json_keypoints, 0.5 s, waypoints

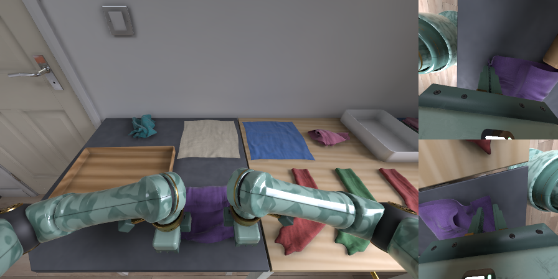R 364 -79 13, 2 0 -100, -100 -1 -2, 21. L 350 86 13, -1 0 -100, 100 -1 -1, 2. Base. Head 0 42. Camera 192 0 501, 74 0 -67, 0 -100 0
{"right": {"points": [361.8, -78.6, 132.9, 384.5, -78.8, 13.2, 343.1, -79.3, 12.5]}, "left": {"points": [350.8, 86.9, 133.2, 360.8, 86.2, 13.2, 339.0, 86.4, 13.3]}, "base": [0.0, 0.0, 0.000], "head": [-0.002, 0.733]}

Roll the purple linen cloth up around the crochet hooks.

{"right": {"points": [361.1, -78.3, 129.5, 376.9, -78.7, 9.4, 344.9, -79.2, 9.5]}, "left": {"points": [350.8, 86.8, 130.3, 360.7, 86.7, 10.2, 339.4, 86.8, 10.4]}, "base": [0.0, -0.2, 0.000]}
